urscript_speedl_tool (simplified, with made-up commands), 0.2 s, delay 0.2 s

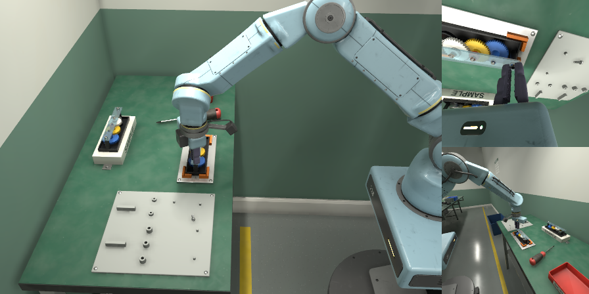R -64 680 759, 0 100 0, 39 0 -92, 7. Base. Camera 741, 0 65 76, 100 0 0

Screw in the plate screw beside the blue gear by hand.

speedl(in_tool([-0.009, -0.001, 0.000, 0.00, 0.01, 2.02]), a=5)
rq_move(253)
set_base([0.000, 0.000, 0.00])
